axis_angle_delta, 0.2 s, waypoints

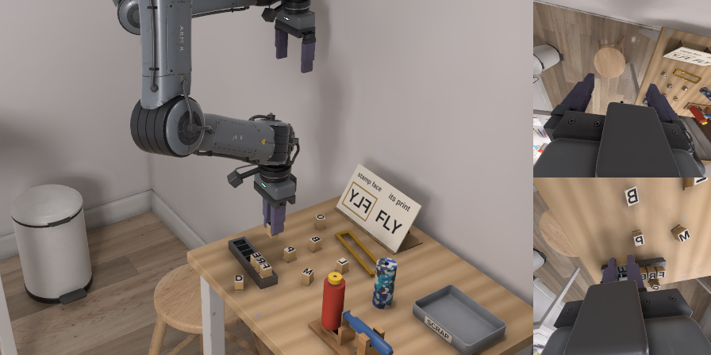R 263 -221 878, 0 0 -100, -7 -100 0, 19. L 493 40 1121, 0 0 -100, 0 -100 0, 94. Base. Camera -494 -1311 1789, 48 71 -51, 83 -55 1

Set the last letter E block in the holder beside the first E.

right position: -1.8 -0.1 0.0; rotation: 0.00 0.00 1.00 25.6; gripper: 1.3
left position: 0.0 0.0 0.0
base: 0.0 0.0 0.0
